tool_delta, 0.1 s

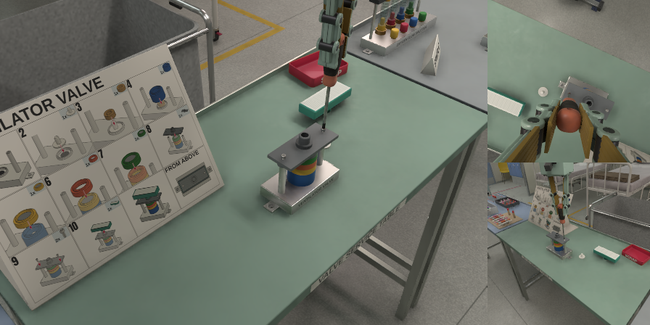R 156 447 815, 0 100 0, -48 0 -88, 31. Camera 736, 0 66 75, 100 0 0

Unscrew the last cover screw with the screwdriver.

R499500503500500500469
